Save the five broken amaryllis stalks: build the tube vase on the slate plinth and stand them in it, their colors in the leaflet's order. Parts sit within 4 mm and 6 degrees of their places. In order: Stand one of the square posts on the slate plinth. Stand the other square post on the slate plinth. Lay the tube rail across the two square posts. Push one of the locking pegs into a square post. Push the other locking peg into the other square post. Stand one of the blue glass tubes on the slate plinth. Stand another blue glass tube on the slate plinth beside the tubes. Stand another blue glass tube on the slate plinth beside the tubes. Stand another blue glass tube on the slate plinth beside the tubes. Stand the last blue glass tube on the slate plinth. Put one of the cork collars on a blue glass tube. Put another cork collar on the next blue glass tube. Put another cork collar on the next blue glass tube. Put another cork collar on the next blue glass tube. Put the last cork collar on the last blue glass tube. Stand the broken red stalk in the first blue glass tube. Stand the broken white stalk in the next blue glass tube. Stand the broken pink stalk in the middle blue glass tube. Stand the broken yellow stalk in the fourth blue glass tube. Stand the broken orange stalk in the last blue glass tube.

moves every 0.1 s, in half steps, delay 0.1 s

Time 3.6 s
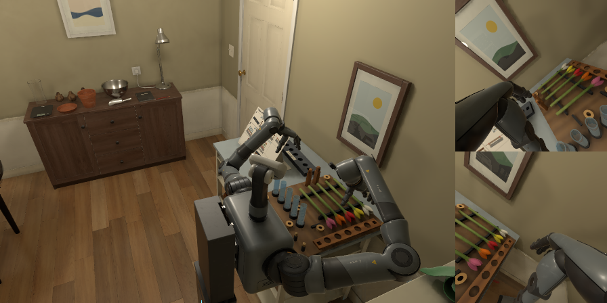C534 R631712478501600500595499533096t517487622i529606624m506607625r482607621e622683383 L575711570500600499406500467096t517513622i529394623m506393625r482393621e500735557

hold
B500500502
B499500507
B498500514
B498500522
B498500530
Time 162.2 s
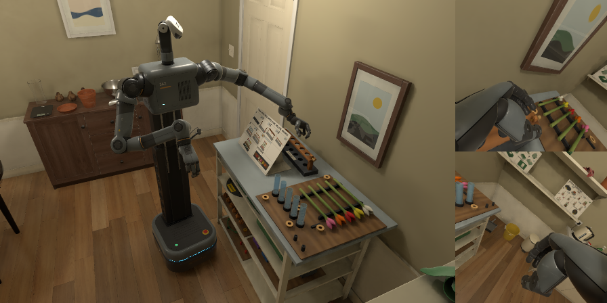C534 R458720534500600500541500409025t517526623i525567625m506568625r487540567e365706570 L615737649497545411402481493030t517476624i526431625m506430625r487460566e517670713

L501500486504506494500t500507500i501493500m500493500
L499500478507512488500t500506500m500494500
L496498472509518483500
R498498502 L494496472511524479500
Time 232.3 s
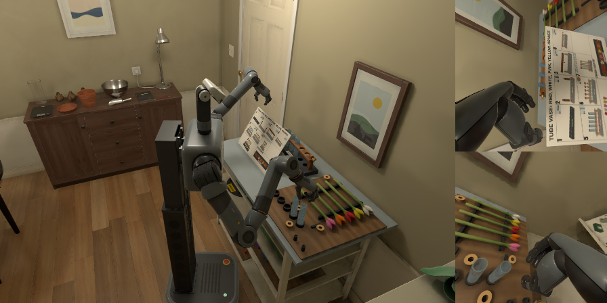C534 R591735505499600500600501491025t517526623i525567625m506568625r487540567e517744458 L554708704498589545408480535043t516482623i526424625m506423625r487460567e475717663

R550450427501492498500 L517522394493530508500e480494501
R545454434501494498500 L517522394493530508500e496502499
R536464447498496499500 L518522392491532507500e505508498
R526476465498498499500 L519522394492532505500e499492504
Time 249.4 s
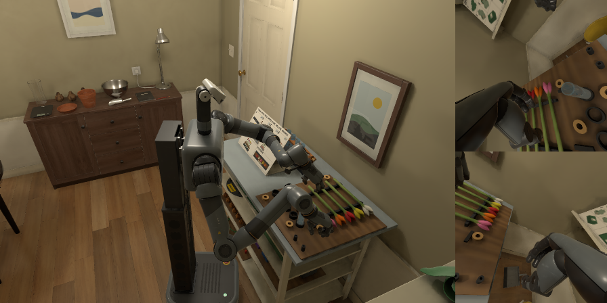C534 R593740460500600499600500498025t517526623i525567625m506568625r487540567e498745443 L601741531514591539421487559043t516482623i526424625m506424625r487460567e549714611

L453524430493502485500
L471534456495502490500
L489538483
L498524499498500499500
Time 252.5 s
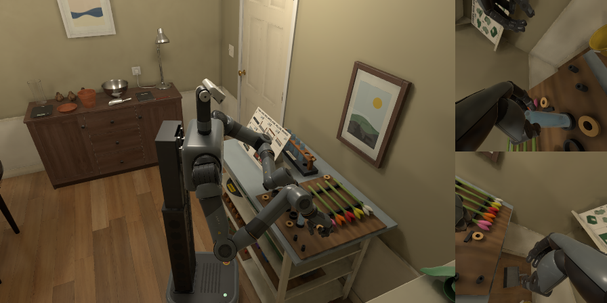C534 R593740460500600499600500498025t517526623i525567625m506568625r487540567e498745443 L591759514524591534420499560025t517473623i525433624m506432624r487460562e546723603

hold
L499496502m500506498r500499497
L500478500
L501456503
L505444521500496500500t501489497r500499499e511478510
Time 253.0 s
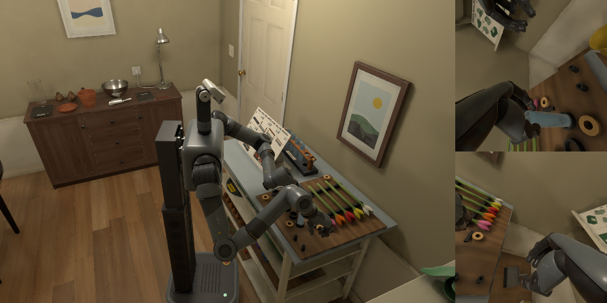C534 R593741460500600499600500498025t517526623i525567625m506568625r487540567e498745443 L591757515524591534420499560025t517473623i525433624m506432624r487459557e546722603

L510444544500490500500t501488497m500507498r500498499e508478526
L517454570500484500500t501486497i500506499e500486542
L525470590500480500500t501484496i500507499m500509497e491492554
L528480599500478500500t501483495e487494559
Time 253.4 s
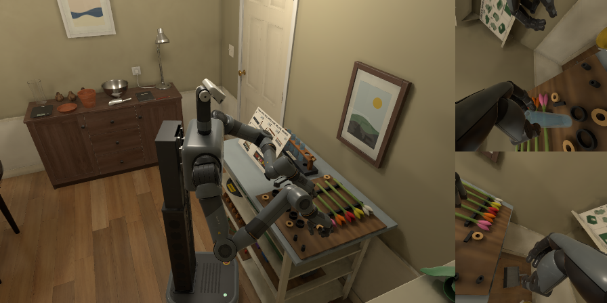C534 R593740460500600499600500498025t517526623i525567625m506568625r487540567e498745443 L593746523522591535416499555025t517473623i525433624m506432624r486457556e547719608

L528480599502476501500t501482495i499509498m500511497
L526480599502476501500
L527480597500476500500
L528478598501476498500
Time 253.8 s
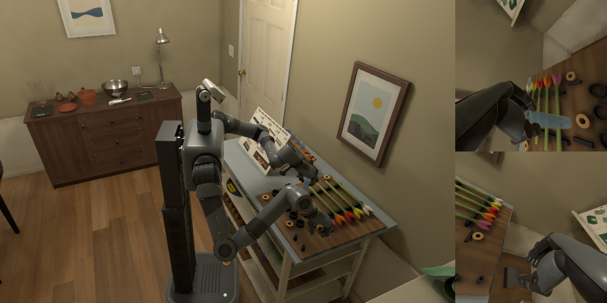C534 R593741460500600499600500498025t517526623i525567625m506568625r487540567e498745443 L599742545516591538408499540024t516473623i525434624m506432625r486457556e543717621

L528478599503476499500
L528480599502478501500e480480550
L528480599500478500500
L528478599500476500500
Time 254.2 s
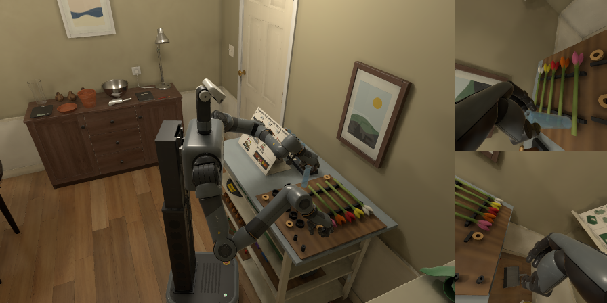C534 R593740460500600499600500498025t517526623i525567625m506568625r487540567e498745443 L605737567509591541403499523024t516473623i525434624m506432625r486457556e539715633

L526478599502476501500
L528478598503476499500
L528480598501476498500
L528478599500476500500e483476530
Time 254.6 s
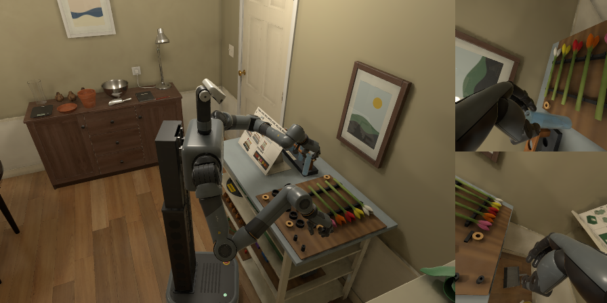C534 R593740460500600499600500498025t517526623i525567625m506568625r487540567e498745443 L611733588502591542400499506024t516473623i525434624m506432625r486457556e534712641

L528478599500478500500e483474530
L528478599501478498500e485478524
L526480599503478499500e487482519
L527478601503476499500e490480516
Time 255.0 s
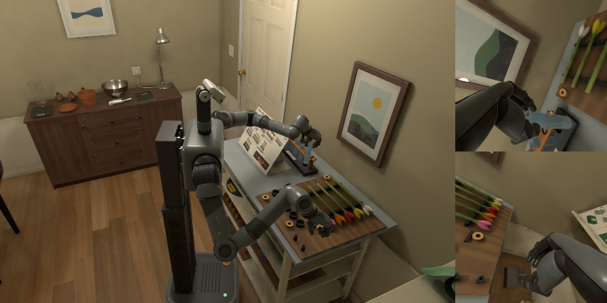C534 R593741460500600499600500498025t517526623i525567625m506568625r487540567e498745443 L616729610495591541401500488024t516473623i525434624m506432625r486457556e530707647

L526480599500478500500e493480512
L525488590500480500500e495486509
L521500576501482498500e496492505
L515516548
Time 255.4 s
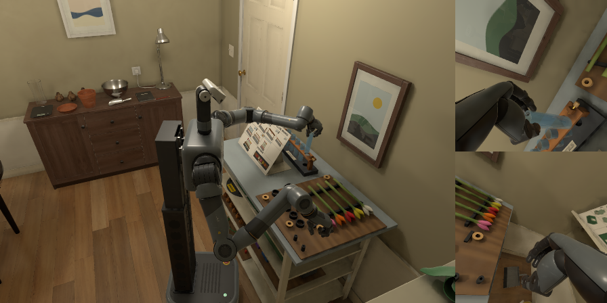C534 R593740460500600499600500498025t517526623i525567625m506568625r487540567e498745443 L622725631488591540404499472024t516473623i525434624m506432625r486457556e528703650

L505526521503496499500
R498500499502500501500 L501520504
hold
hold
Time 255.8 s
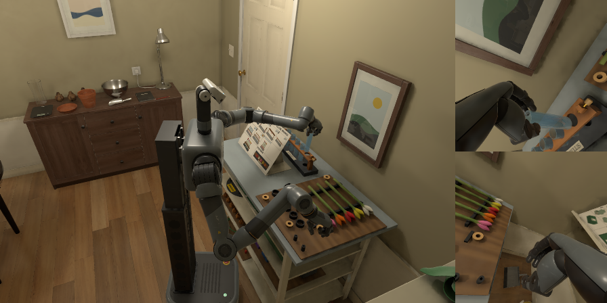C534 R593740460500600500600500498025t517526623i525567625m506568625r487540567e497745444 L624729638486591540406500467024t516473623i525434624m506432625r486457556e527704650

L498500499
R500500500
hold
L500498500t502482495m500512495
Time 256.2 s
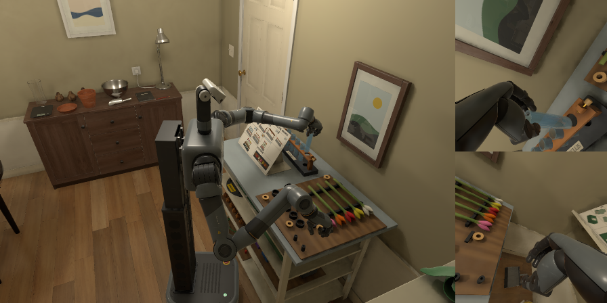C534 R593741460500600500600500498025t517526623i525567625m506568625r487540567e497745444 L624730638486591540405500467024t516473623i525434624m506432625r486457556e527704650

hold
hold
L499502497497500497500
L499504497495500496500
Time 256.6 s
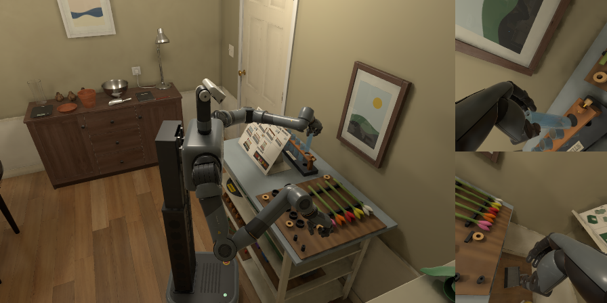C534 R593741460500600500600500498025t517526623i525567625m506568625r487540567e497745444 L624729638487591540405500467023t516473623i525434624m506432625r486457556e527704650

L499504497496500494500
L499502497496500494500
L499502497
hold
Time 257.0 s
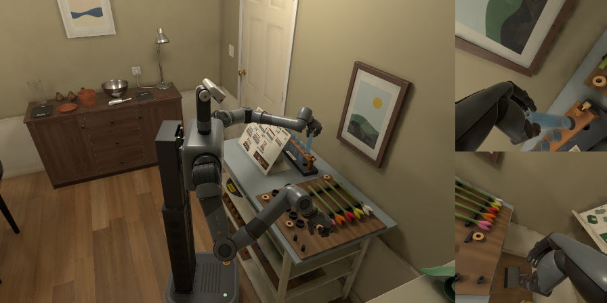C534 R593741460500600500600500498025t517526623i525567625m506568625r487540567e497745444 L624730637490592537406503467023t516473623i525434624m506432625r486457556e526705651

hold
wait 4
L500502500497500501500
L500506500496500501500
L500508500496500501500
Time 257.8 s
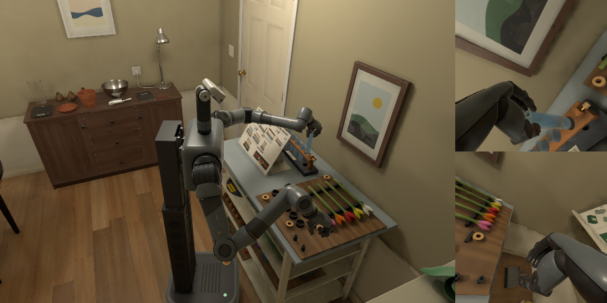C534 R593741460500600500600500498025t517526623i525567625m506568625r487540567e497745444 L624731637490593536406502467023t516473623i525434624m506432625r486457556e526705651

L499508502
L499506502
L499506502
L500506500
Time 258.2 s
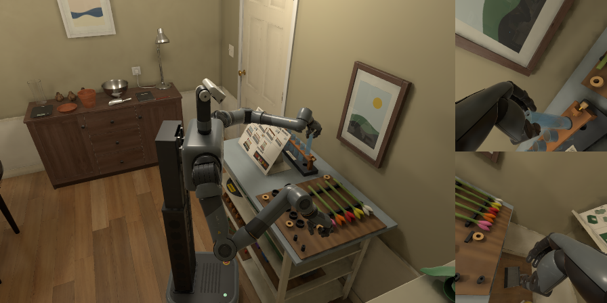C534 R593741460500600500600500498025t517526623i525567625m506568625r487540567e497745444 L624733637490593534406502467023t516473623i525434624m506432625r486457556e525706651

L500506500
L499506497
L499506497
L500504500
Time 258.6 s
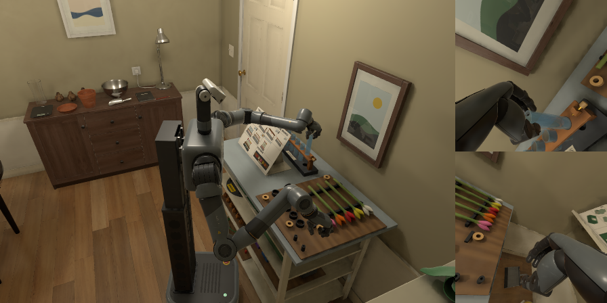C534 R593741460500600500600500498025t517526623i525567625m506568625r487540567e497745444 L624734637490593534406502467023t516473623i525434624m506432625r486457556e525706651

hold
hold
hold
L498522499
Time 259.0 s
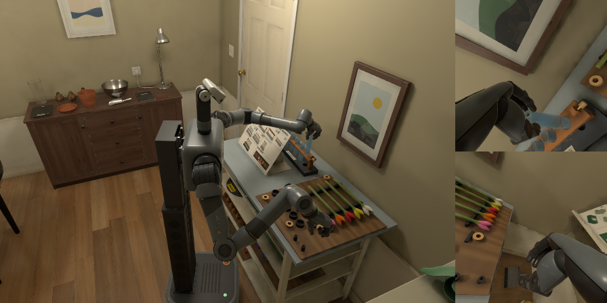C534 R593741460500600500600500498025t517526623i525567625m506568625r487540567e497745444 L624735637490593534406502467023t516473623i525434624m506432625r486457556e525707651

L498548499
L498568499
L501572498
L501560498
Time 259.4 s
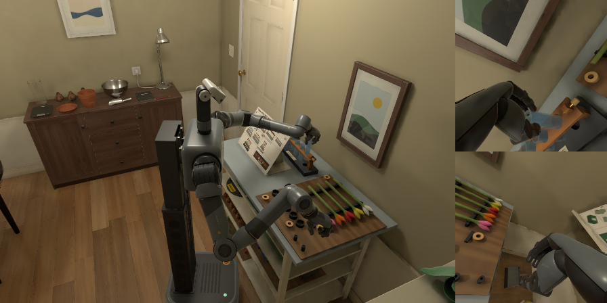C534 R593741460500600500600500498025t517526623i525567625m506568625r487540567e497745444 L623746637489593534406502467023t516473623i525434624m506432625r486457556e523710651

L500542500
L498534499e496506501
L498530499
L500526500
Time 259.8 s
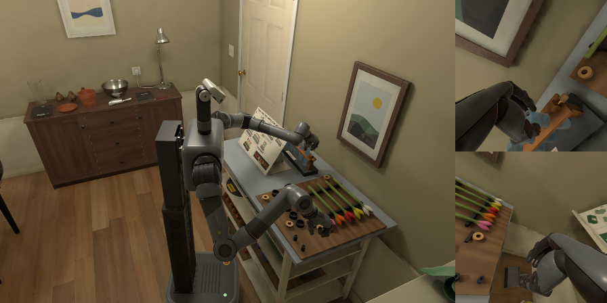C534 R593741460500600500600500498025t517526623i525567625m506568625r487540567e497745444 L623755637489593535406502467023t516473623i525434624m506432625r486457556e522714650

L501524498
L498514499
L497504501
hold
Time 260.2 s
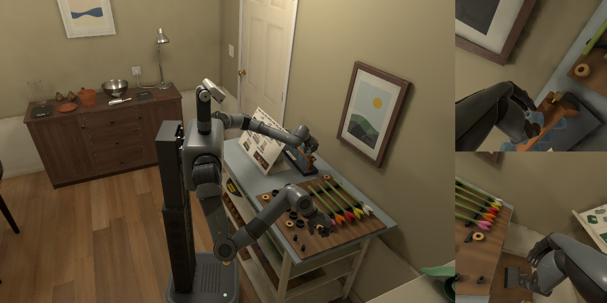C534 R593741460500600500600500498025t517526623i525567625m506568625r487540567e497745444 L623759637490593534406502467023t516473623i525434624m506432625r486457556e522715650

L500500500
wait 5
L499502502
hold
hold
hold
Lt501491498i500504499m500505498
Lt500501500i500501500m500501500
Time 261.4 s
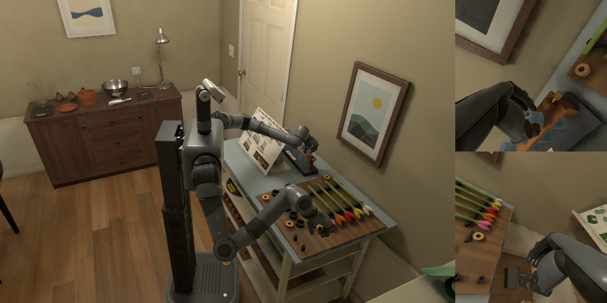C534 R593741460500600500600500498025t517526623i525567625m506568625r487540567e497745444 L623760637490593535406502467023t516473623i525434624m506432625r486457556e522715650

Li500499500m500499500
Lt500501500i500498500m500498500
Lt500501500i500497500m500498500
Lt500502500i500497500m500497500
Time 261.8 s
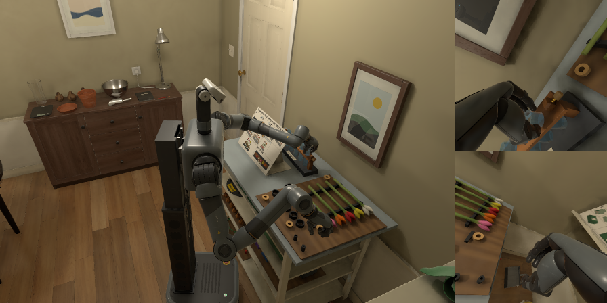C534 R593741460500600500600500498025t517526623i525567625m506568625r487540567e497745444 L623760637490593535406502467028t516475623i525433624m506430625r486457556e522715650

Lt500506500i501494500m500494500r500502504
Lt501505500m500496500r500501505
Lr500501505
Li500498500r500501506
